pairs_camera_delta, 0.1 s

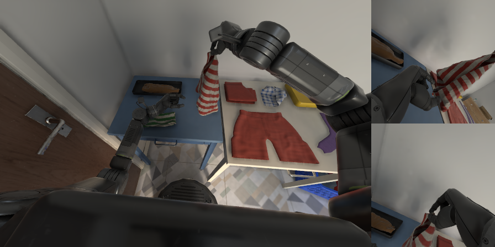R 100 -270 451, -30 0 96, 6 -100 2, 0, tips 14 38 123, 17 52 124, 7 45 62, -11 43 55, -22 42 51. L -17 -115 645, 100 7 -5, -9 84 -53, 21, tips 15 -21 124, 15 -72 125, 6 -44 75, -10 -40 66, -21 -39 59. Base. Head 5 55. Camera 1373, 0 -54 -84

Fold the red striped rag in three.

R: position x=-1 y=+0 z=-2 thumb thumb_x=+3 thumb_y=+15 thumb_z=-6 index index_x=+2 index_y=-12 index_z=-5 middle middle_x=-1 middle_y=+0 middle_z=+0 ring ring_x=+0 ring_y=+0 ring_z=+0 little little_x=+0 little_y=+0 little_z=+0 | L: position x=+2 y=+0 z=+2 rotation rx=-1.0 ry=+1.3 rz=-1.3 thumb thumb_x=+0 thumb_y=+0 thumb_z=+0 index index_x=+0 index_y=+0 index_z=+0 middle middle_x=+0 middle_y=+0 middle_z=+0 ring ring_x=+0 ring_y=+0 ring_z=+0 little little_x=+0 little_y=+0 little_z=+0
